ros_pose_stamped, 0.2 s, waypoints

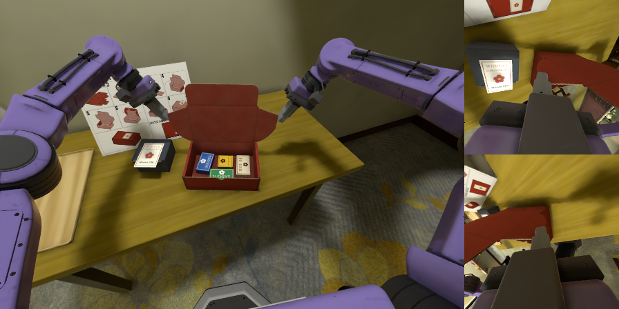R 591 -255 198, 9 46 -88, -16 -87 -47, 0. L 661 131 200, -8 -46 -89, -15 -87 46, 0. Base. Camera 128 -13 570, 66 -11 -75, -16 -99 0
right_pose: {position: {x: 0.5906, y: -0.2551, z: 0.1983}, orientation: {x: -0.966, y: 0.090, z: -0.023, w: 0.241}}
right_gripper: {position: 0.0000}
left_pose: {position: {x: 0.6609, y: 0.1308, z: 0.1997}, orientation: {x: 0.968, y: -0.084, z: -0.020, w: 0.237}}
left_gripper: {position: 0.0000}
base: {forward: 0.0000, left: 0.0000, turn_left: 0.000}

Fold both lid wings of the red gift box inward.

right_pose: {position: {x: 0.5730, y: -0.2462, z: 0.1991}, orientation: {x: -0.965, y: 0.089, z: -0.023, w: 0.244}}
right_gripper: {position: 0.0003}
left_pose: {position: {x: 0.6412, y: 0.1270, z: 0.1994}, orientation: {x: 0.966, y: -0.084, z: -0.021, w: 0.243}}
left_gripper: {position: 0.0003}
